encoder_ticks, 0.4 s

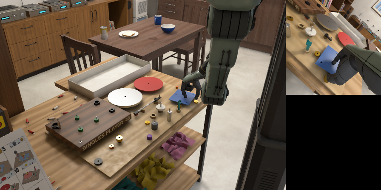R joints 84 23 74 30 -87 -72, 238 -532 53, -9 2 -100, 98 -19 -10, 28, tips 19 24 149, 19 89 150, 8 53 90, -13 49 80. Torso joints 734. Base. Camera 56 831 869, 28 -81 -52, -94 -33 0
3004,2307,2894,2390,1053,1233,28,19,24,149,19,89,150,8,53,90,-13,49,80,734,0,0,2048

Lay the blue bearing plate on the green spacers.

3000,2325,2847,2395,1074,1205,28,20,24,149,19,88,150,8,53,90,-13,49,80,734,0,0,2048
